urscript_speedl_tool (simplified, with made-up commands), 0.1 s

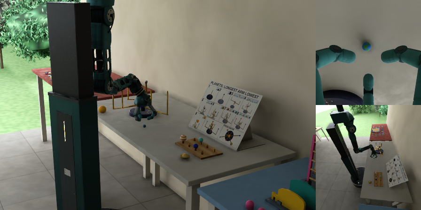R -84 727 2196, 0 100 0, -100 0 7, 46, tips 0 -32 136, 27 16 136, -27 16 137. Base. Camera 769, 0 28 96, 100 0 0

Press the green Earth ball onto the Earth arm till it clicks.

speedl(in_tool([-0.015, 0.012, 0.008, 0.02, -0.02, 1.05]), a=5)
rq_move(175)
set_thumb([0.000, 0.000, 0.000])
set_index([0.000, 0.000, 0.000])
set_middle([0.000, 0.000, 0.000])
set_base([0.000, 0.000, 0.00])
